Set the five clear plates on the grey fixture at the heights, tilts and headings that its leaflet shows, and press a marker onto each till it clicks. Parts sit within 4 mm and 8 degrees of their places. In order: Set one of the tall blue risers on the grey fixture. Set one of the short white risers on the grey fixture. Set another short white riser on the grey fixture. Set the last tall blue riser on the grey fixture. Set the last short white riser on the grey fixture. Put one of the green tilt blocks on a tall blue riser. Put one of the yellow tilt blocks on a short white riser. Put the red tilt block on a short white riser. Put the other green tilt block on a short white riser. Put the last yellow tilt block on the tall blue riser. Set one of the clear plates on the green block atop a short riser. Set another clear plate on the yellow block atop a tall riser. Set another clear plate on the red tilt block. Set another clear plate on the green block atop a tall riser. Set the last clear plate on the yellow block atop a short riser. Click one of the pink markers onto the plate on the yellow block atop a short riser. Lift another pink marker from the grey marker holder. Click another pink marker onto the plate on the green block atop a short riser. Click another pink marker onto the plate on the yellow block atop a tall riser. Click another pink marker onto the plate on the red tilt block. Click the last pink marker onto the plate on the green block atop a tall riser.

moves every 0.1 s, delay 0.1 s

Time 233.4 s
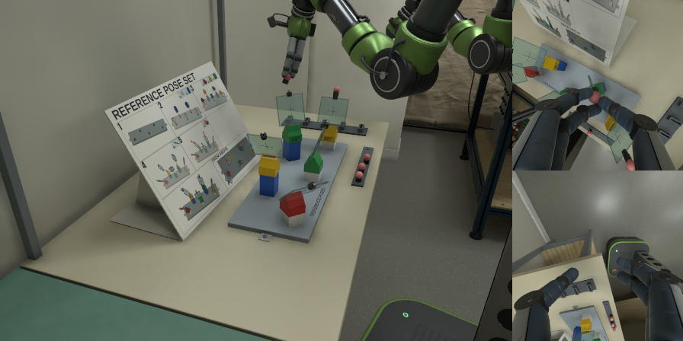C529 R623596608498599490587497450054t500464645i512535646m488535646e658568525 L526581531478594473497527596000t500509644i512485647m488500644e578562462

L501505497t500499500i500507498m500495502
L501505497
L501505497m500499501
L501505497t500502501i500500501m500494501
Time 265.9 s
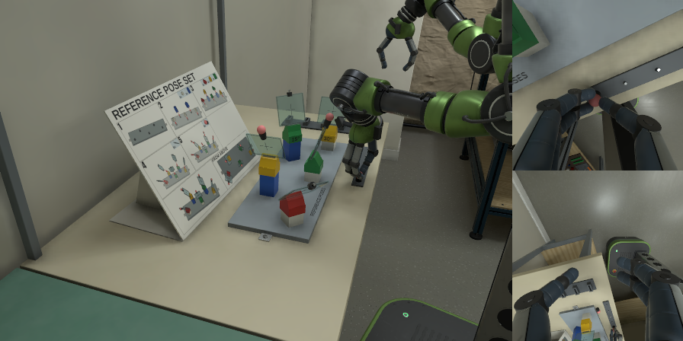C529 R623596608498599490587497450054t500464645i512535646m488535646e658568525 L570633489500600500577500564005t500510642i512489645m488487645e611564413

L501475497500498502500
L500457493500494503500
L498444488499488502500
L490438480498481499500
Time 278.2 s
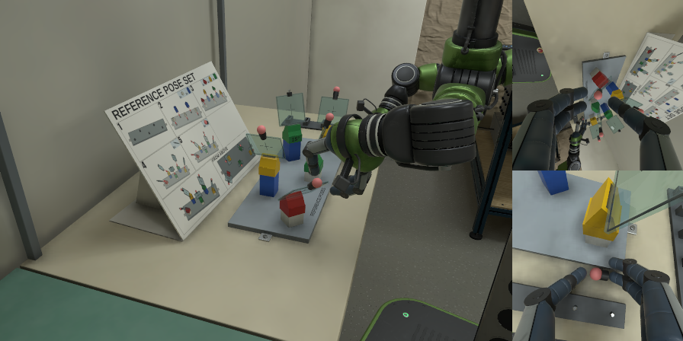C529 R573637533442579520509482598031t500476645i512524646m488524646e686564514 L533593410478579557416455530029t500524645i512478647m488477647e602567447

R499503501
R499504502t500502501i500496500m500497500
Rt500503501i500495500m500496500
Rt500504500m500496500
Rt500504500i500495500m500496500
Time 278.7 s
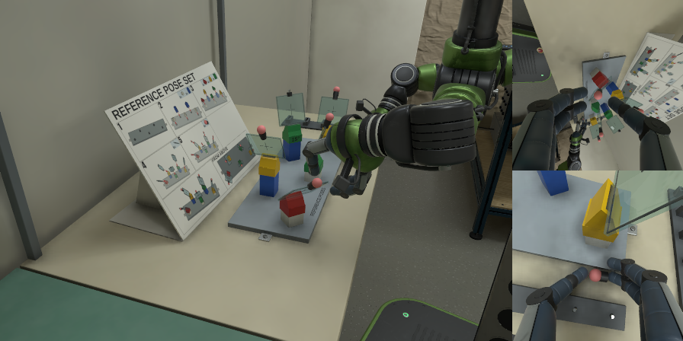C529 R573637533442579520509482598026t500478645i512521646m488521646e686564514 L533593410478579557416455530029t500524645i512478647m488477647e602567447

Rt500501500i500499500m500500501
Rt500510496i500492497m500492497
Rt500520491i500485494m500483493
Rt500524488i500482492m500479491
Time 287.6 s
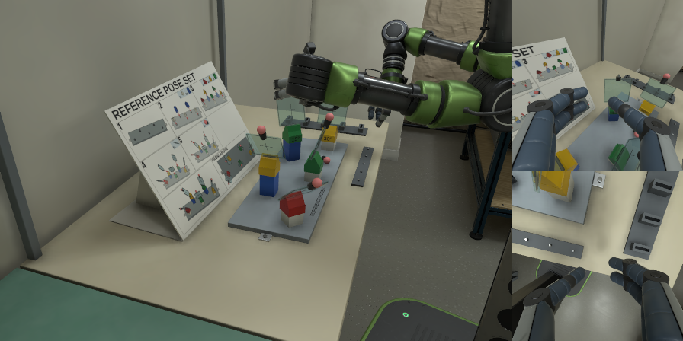C529 R594620548482598504502497600033t500474645i512524647m488525646e674566511 L525581492467537587594513530029t500524645i512478647m488477647e612566432

L504507526490525533500
L504508524490526533500
L505509523489526532500
L507511521489527531500
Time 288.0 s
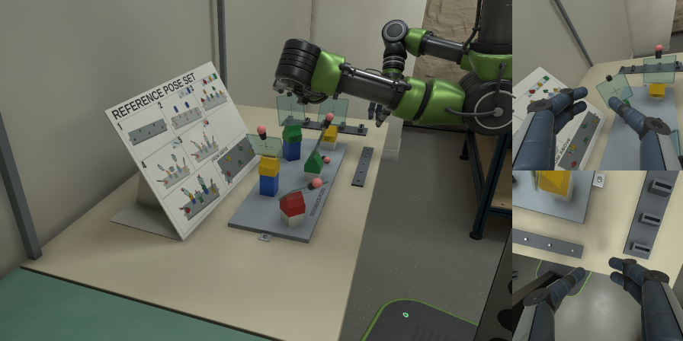C529 R595621548482598504502497600033t500474645i512524647m488525646e674566511 L526584501479536591586551500029t500524645i512478647m488477647e607567430

L509512518488528531500
L511514515488530530500
L513515513487530528500
L515516511486531526500
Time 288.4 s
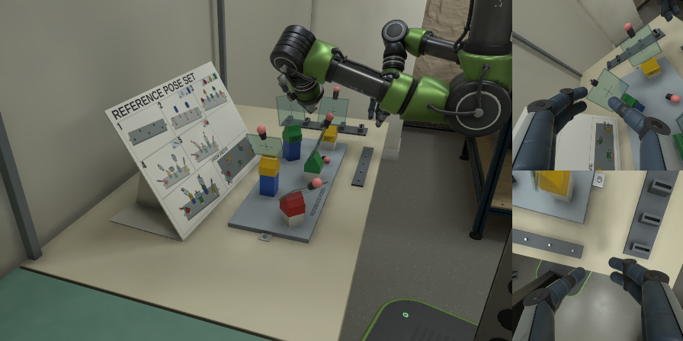C529 R595621548482598504502497600033t500474645i512524647m488525646e674566511 L529589507495543590557576467029t500524645i512478647m488477647e601568431

L517517509485532525500
L519518508483532524500
L520519507482532523500
L520518507481533522500
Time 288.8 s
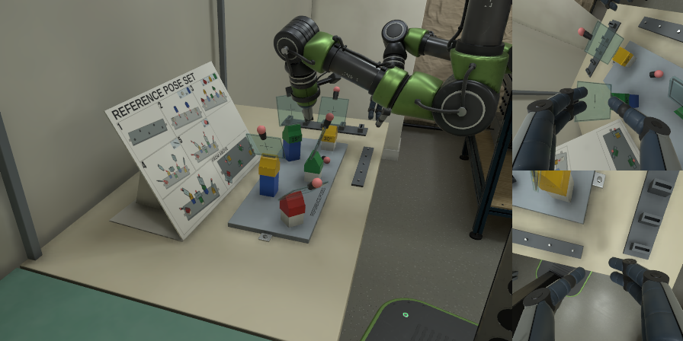C529 R595621548482598504502497600033t500474645i512524647m488525646e674566511 L535595510512559580516578440029t500524645i512478647m488477647e597568431

L520519507480533521500
L520520507479533520500
L520521508479532519500
L519522508478532519500
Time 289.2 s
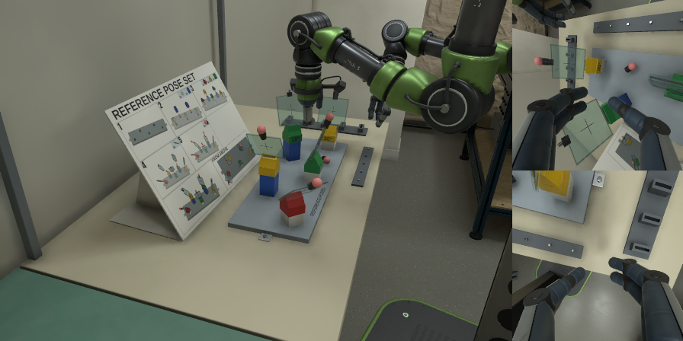C529 R595621548482598504502497600033t500474645i512524647m488525646e674566511 L542603512522579557471561426029t500524645i512478647m488477647e594568433

L519523507478532518500
L518525505478532518500
L517529503478533518500
L516533499480533518500
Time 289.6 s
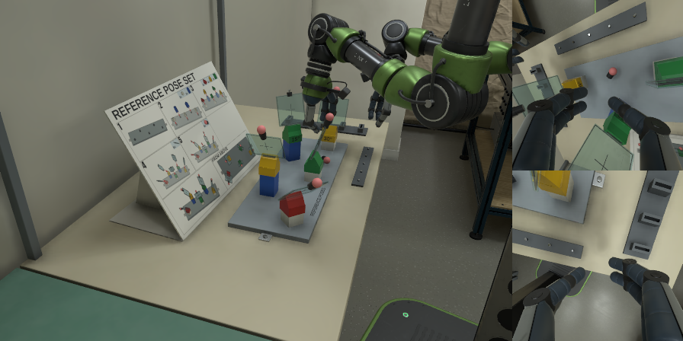C529 R595621548482598504502497600033t500474645i512524647m488525646e674566511 L548611514519595526434532432029t500524645i512478647m488477647e592568437

L514537496482533517500
L511536493485529514500
L508532491489523510500
L505523492493516507500
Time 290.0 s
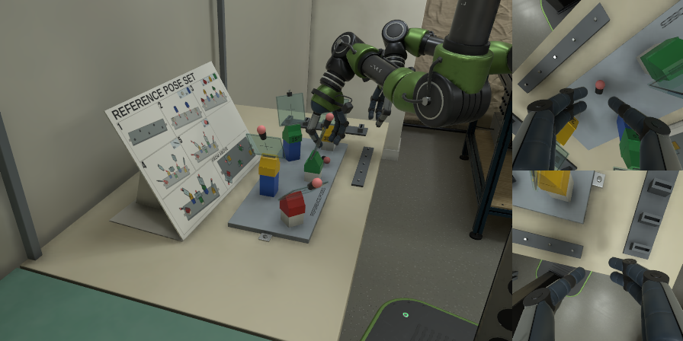C529 R595621548482598504502497600033t500474645i512524647m488525646e674566511 L552624512506600501410506458029t500524645i512478647m488477647e593568438

L503514495
hold
hold
hold
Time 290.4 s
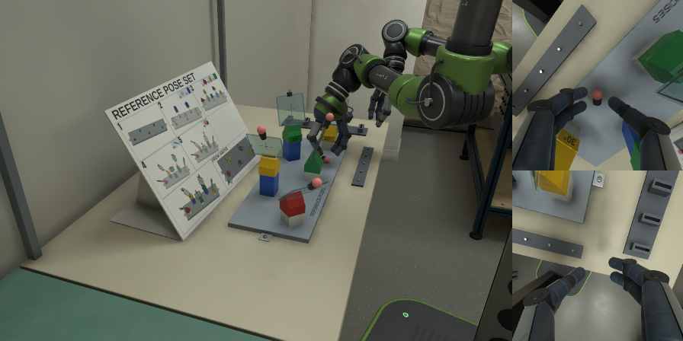C529 R595621548482598504502497600033t500474645i512524647m488525646e674566511 L553628511501600496405500467029t500524645i512478647m488477647e593568436

hold
L499504499500497500500
L498510499500494501500t500497501i500503500m500503500
L498515500t500495499i500504499m500505499
L499516500500496500500t500498500i500503500m500503500
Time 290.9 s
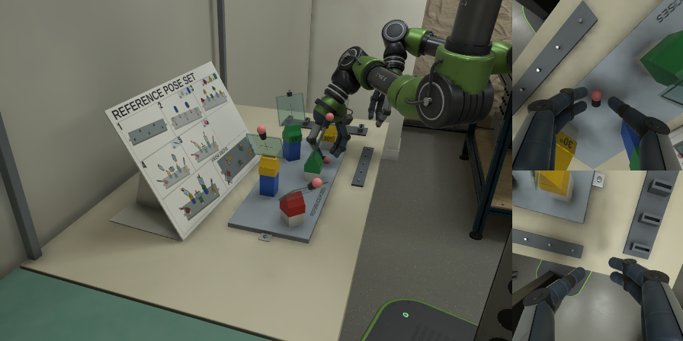C529 R595621548482598504502497600033t500474645i512524647m488525646e674566511 L552630511501600497407499464027t500523645i512479647m488478647e593568436

L500512499t500493498i500505499m500506499
Lt500487496i500510497m500510497
Lt500501500i500499500m500499500
Lt500501502i500501501m500502501
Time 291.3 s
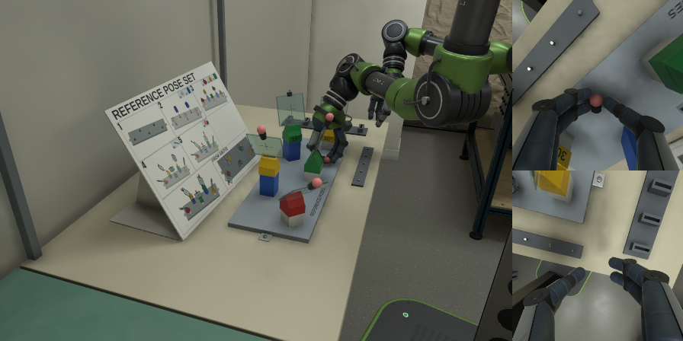C529 R595621548482598504502497600033t500474645i512524647m488525646e674566511 L552634511501600496408500462011t500514643i512485645m488485645e593568438

Lt500499500i500501500m500502500
Lt500485494i500512496m500512496
Lt500473486i500521491m500521491
Lt500474485i500521490m500522489
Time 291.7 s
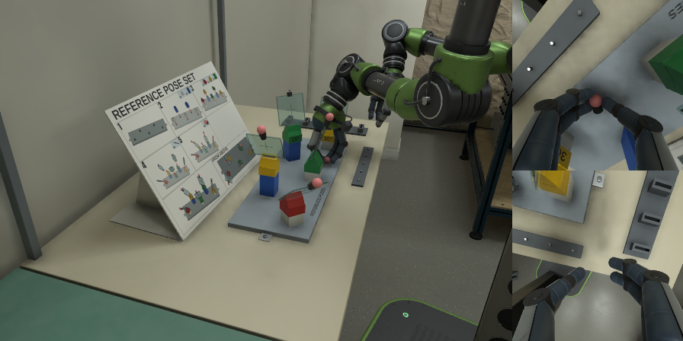C529 R595621548482598504502497600033t500474645i512524647m488525646e674566511 L552634511501600496408500462009t500513643i512487645m488486646e593568438

Li500521491m500523489
Lt500477488
Lm500524489
hold
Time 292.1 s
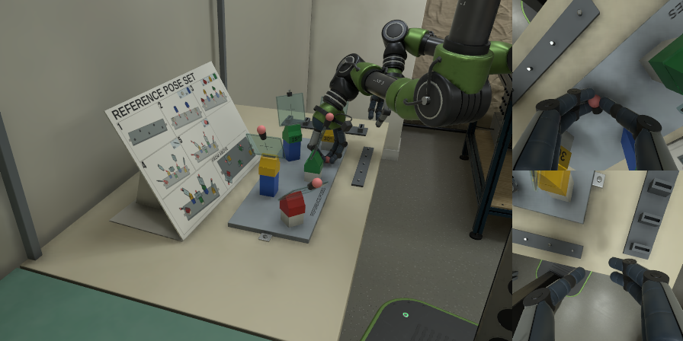C529 R595621548482598504502497600033t500474645i512524647m488525646e674566511 L552634511501600496408500462006t500511642i512488645m488487645e593568438

hold
hold
L501489501501498500500
L501478504503494498500
L501466509508486494500
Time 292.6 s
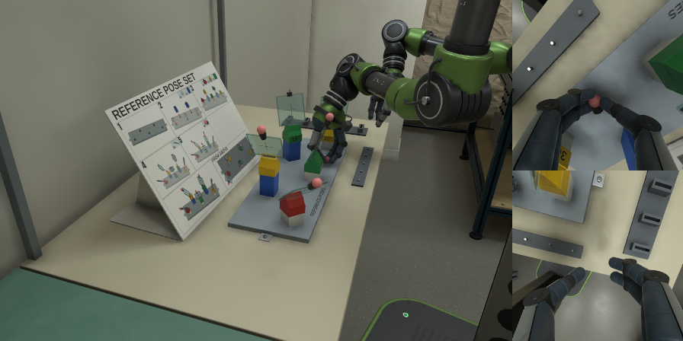C529 R595621548482598504502497600033t500474645i512524647m488525646e674566511 L552634511501600497408500461006t500511643i512488645m488487646e593568438

L500460512513478490500
L498457513517472487500
L497457513521469484500
L496459510523468483500
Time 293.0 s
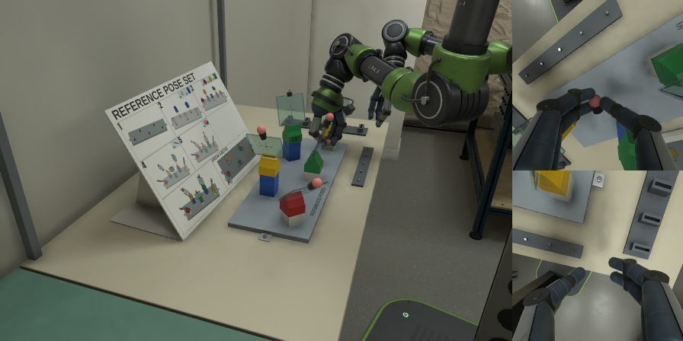C529 R595621548482598504502497600033t500474645i512524647m488525646e674566511 L552622515510599511419514443006t500511643i512488645m488487646e592568439

L495461508524468482500
L495463505524469482500
L494465504523469481500
L494467502523469480500
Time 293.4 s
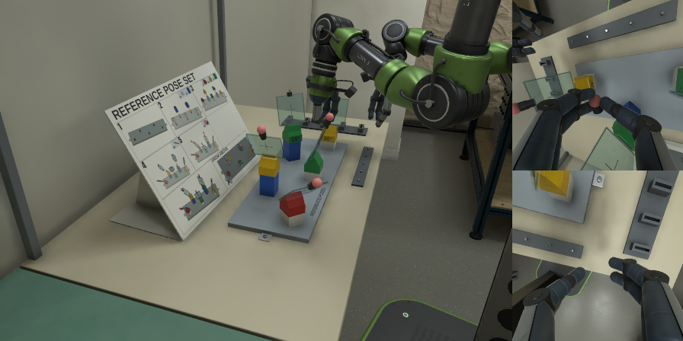C529 R595621548482598504502497600033t500474645i512524647m488525646e674566511 L551608519519589542450546426006t500511643i512488645m488487646e592568436

L493467501522468479500
L492468500520468479500
L491469500519468478500
L489471500518468476500
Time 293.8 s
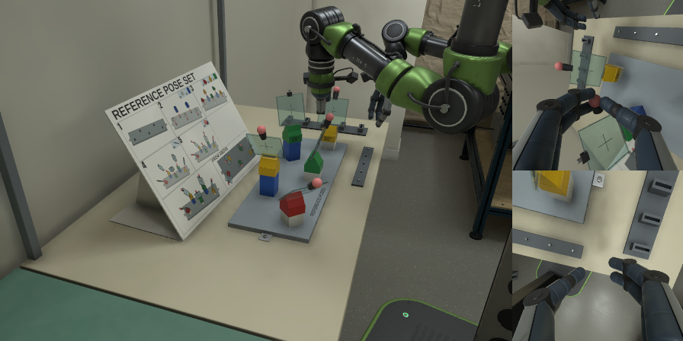C529 R595621548482598504502497600033t500474645i512524647m488525646e674566511 L548597521517570570492571430006t500511643i512488645m488487646e595568432

L487473501517468475500
L483476503516469474500
L481479505516469474500
L478484506516469474500
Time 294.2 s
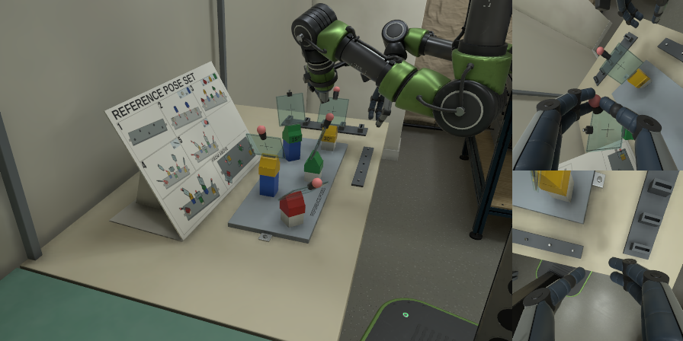C529 R595621548482598504502497600033t500474645i512524647m488525646e674566511 L543587522505551586537579451006t500511643i512488645m488487646e598568430

L477487507515469473500t500478488i500520489m500524487
L477491507515469472500
L478495507514470471500
L480500506514471472500
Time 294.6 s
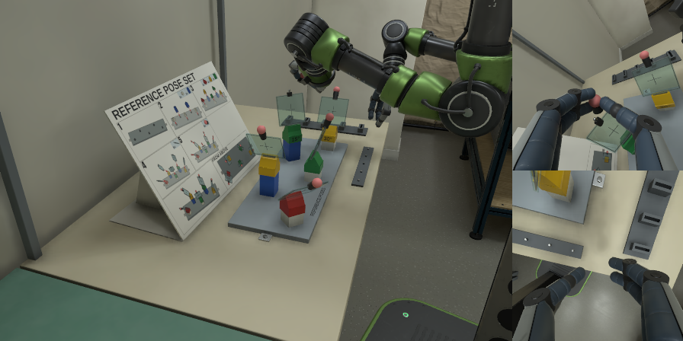C529 R595621548482598504502497600033t500474645i512524647m488525646e674566511 L535582525486537592573567484006t500511643i512489645m488487646e600568429

L483504504513473473500
L488507502511477477500
L492507500508483482500
L496505499505490489500
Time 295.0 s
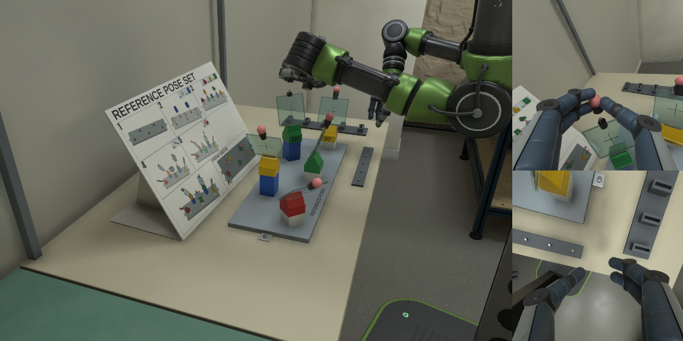C529 R595621548482598504502497600033t500474645i512524647m488525646e674566511 L528583527468532589590540518006t500511643i512489645m488487645e603568428

hold
L501501499501498499500
hold
hold
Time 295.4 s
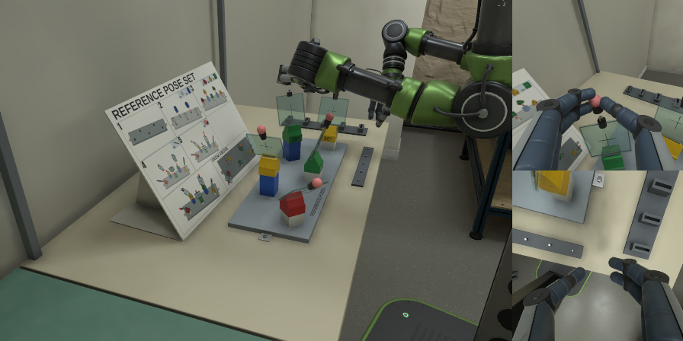C529 R595621548482598504502497600033t500474645i512524647m488525646e674566511 L527584527463531587591530528006t500511643i512489645m488487645e604567427

hold
L501501499499500499500
L501503499
L501504499499500499500
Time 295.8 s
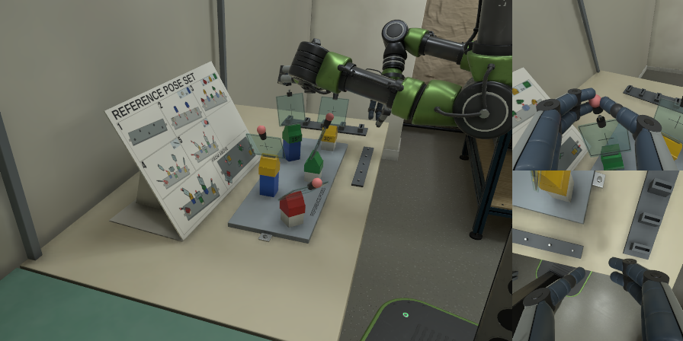C529 R595621548482598504502497600033t500474645i512524647m488525646e674566511 L527584527463532587591530528006t500511643i512489645m488487645e604567427

L501505498499500499500
L501505498
L502505497
L502505497
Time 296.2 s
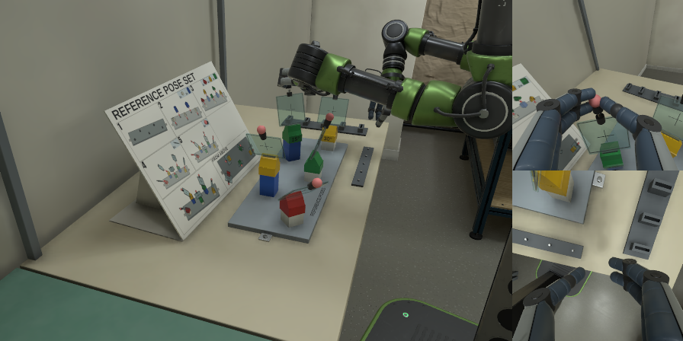C529 R595621548482598504502497600033t500474645i512524647m488525646e674566511 L527586526463533587591530527006t500511643i512489645m488487645e604567427

L502505498
hold
L501502499
Lt500478489i500520490m500524487
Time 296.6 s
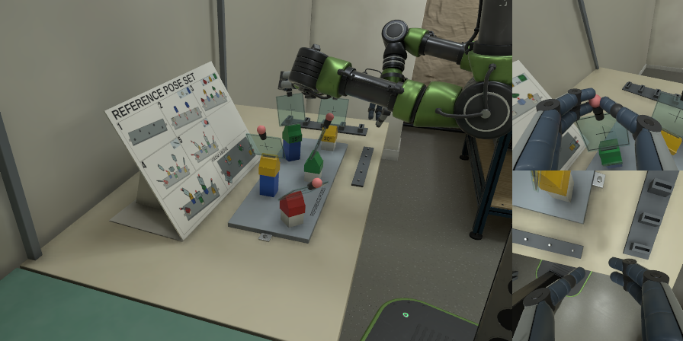C529 R595621548482598504502497600033t500474645i512524647m488525646e674566511 L528588526463533587592530527006t500511643i512489645m488487645e605567426

hold
hold
L501502498
L502504497
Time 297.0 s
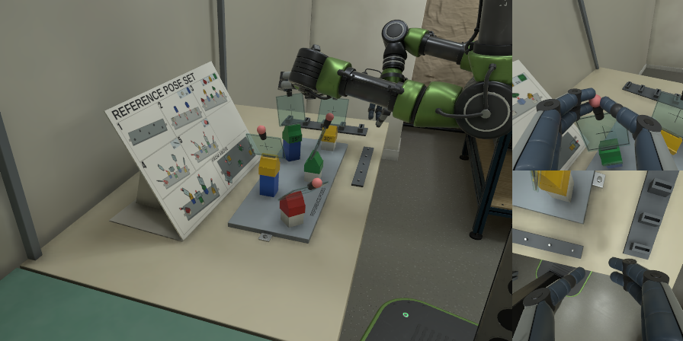C529 R595621548482598504502497600033t500474645i512524647m488525646e674566511 L528588526463533587591530527006t500511643i512489645m488488645e605567426

L502506496
L503508496
hold
hold
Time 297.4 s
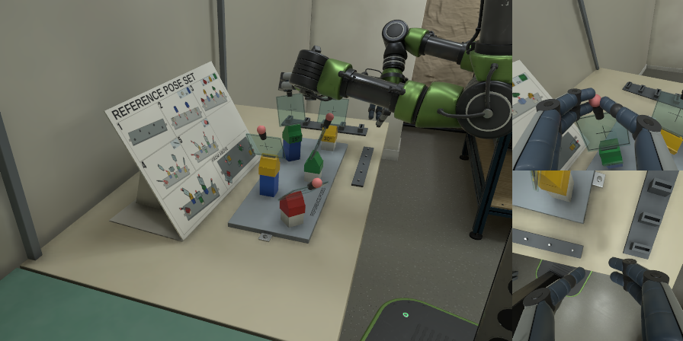C529 R595621548482598504502497600033t500474645i512524647m488525646e674566511 L528588525463532587591530528006t500511643i512488645m488487645e605567426

L501503499
L501500500
L500496501
L500493501
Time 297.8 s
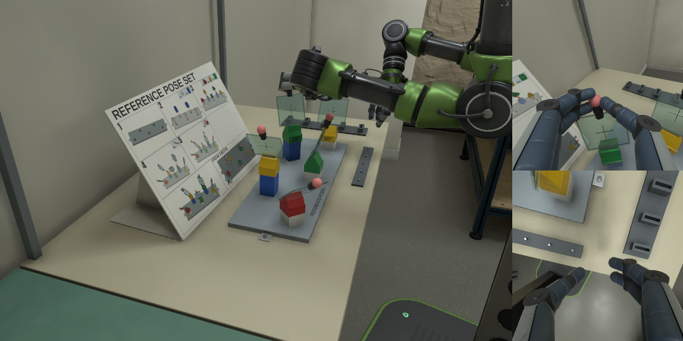C529 R595621548482598504502497600033t500474645i512524647m488525646e674566511 L528588525463533587591530527006t500511643i512489645m488487645e605567426

L500493501
hold
L501497500
hold
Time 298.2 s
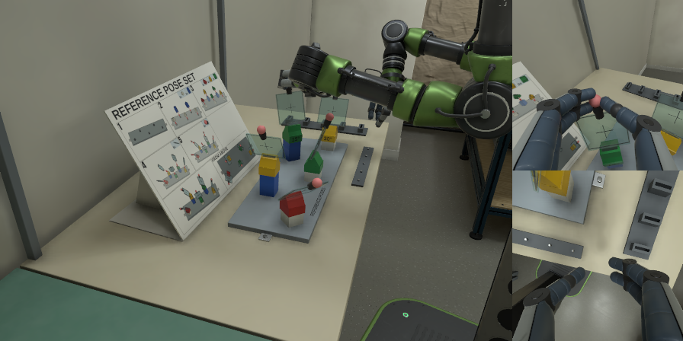C529 R595621548482598504502497600033t500474645i512524647m488525646e674566511 L527587526463533587591530527006t500511643i512489645m488488645e605567427

hold
hold
L501503498
L502507497t500483493i500515493m500519491
Lt500494498i500505498m500507498
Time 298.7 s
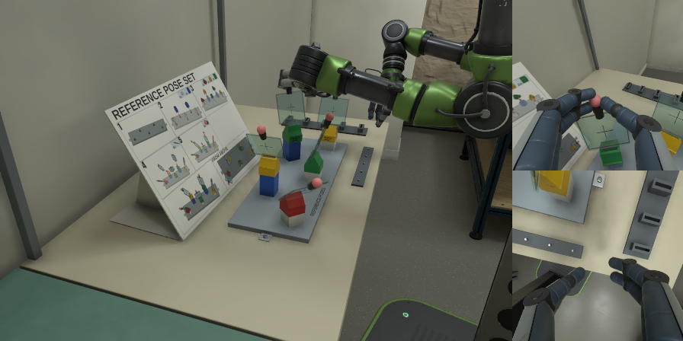C529 R595621548482598504502497600033t500474645i512524647m488525646e674566511 L527587526463533587591530527006t500511643i512489645m488488645e605567427

Lt500501500i500499500m500499500
Lt500502499i500498500m500498500
Lt500503500i500497500m500497500
Lt500503500i500497500m500497500
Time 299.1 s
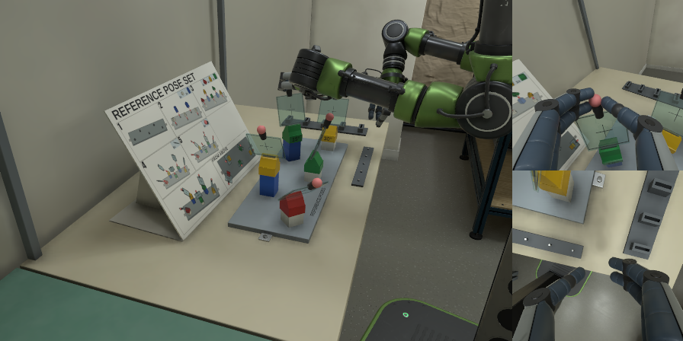C529 R595621548482598504502497600033t500474645i512524647m488525646e674566511 L528588525463533587591530527013t500515643i512486645m488484646e605567426

Lt500503500i500497500m500497500
Lt500501500m500498499
hold
Li500499500
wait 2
Li500501500
hold
R501498499501501500500 L501498500t500505501i500496500m500496501
R503490494507501498500 L500490502t500508501i500494501m500494501
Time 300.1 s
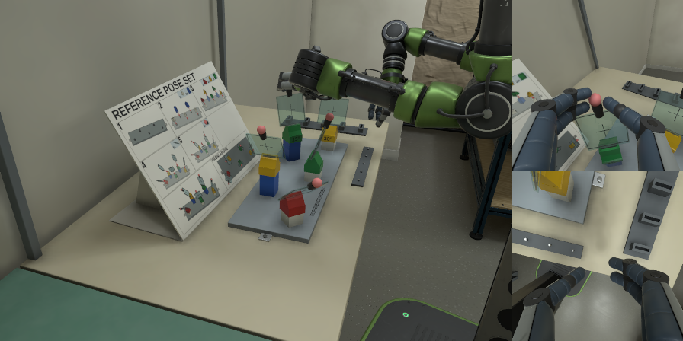C529 R595621548482598504502497600033t500474645i512524647m488525646e674566511 L528589525463533587592530527017t500516643i512483645m488482645e605567426

R506481488513501497500 L500479504499501500500t500507502i500494501
R508475484517501496500 L504464500497503500500t500509501i500492501m500493501
R509475483517501497500 L511453494494506499500
R507482488 L518449485492508499500
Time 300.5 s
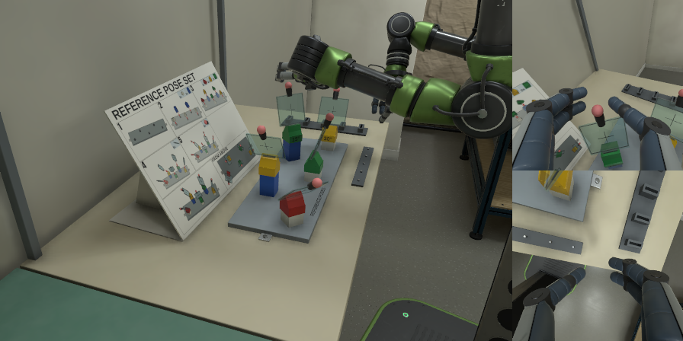C529 R596615545486597518503482598033t500474645i512524647m488525646e679565511 L528581526465535587592530525033t500525645i512476646m488475646e604567427

R504490494506500499500 L521452480491508500500
L520461479492507500500
L516471483493505500500
L511483489
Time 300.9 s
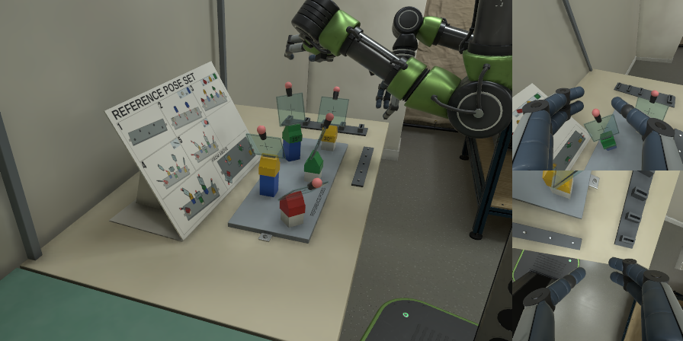C529 R598611543488596526503475597033t500474645i512524647m488525646e684564512 L535566520472544586594532514039t500529645i512473646m488473647e602568428

L506492494
hold
hold
hold
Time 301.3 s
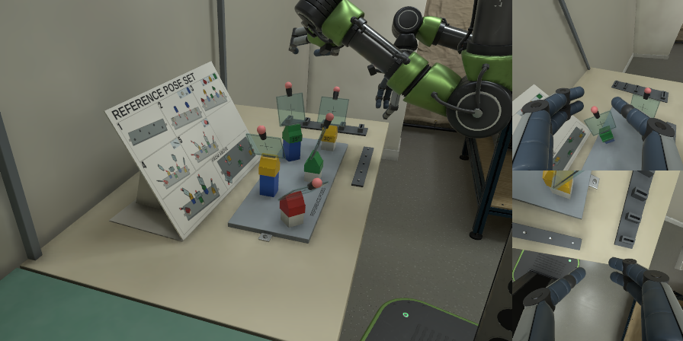C529 R597611543488596525503475597033t500474645i512524647m488525646e684564512 L536563518474546585594532512039t500529645i512473646m488473647e602568429

hold
hold
hold
hold
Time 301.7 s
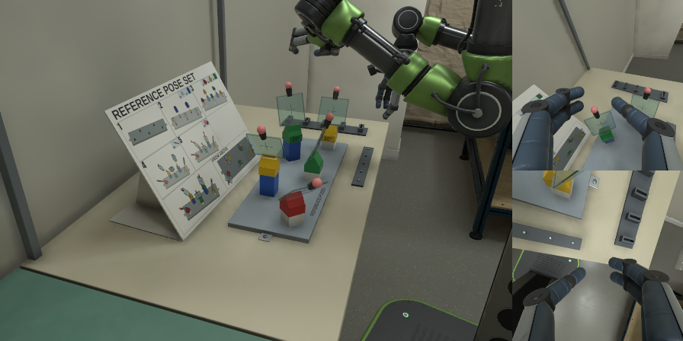C529 R597611543488596525503475597033t500474645i512524647m488525646e684564512 L537563518474546585594532512039t500529645i512473646m488473647e602568429

hold
hold
hold
hold
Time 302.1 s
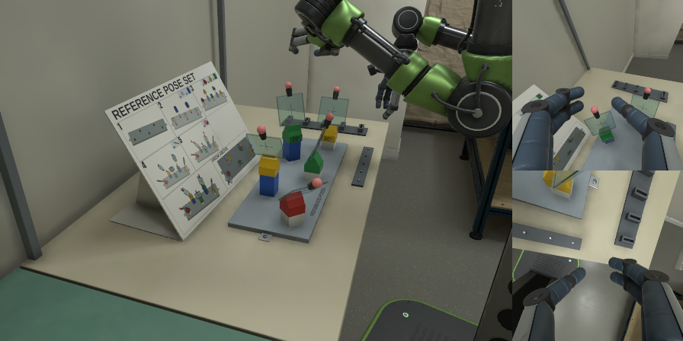C529 R597611543488596525503475597033t500474645i512524647m488525646e684564512 L536563518474546585594532512039t500529645i512473646m488473647e602568429

done
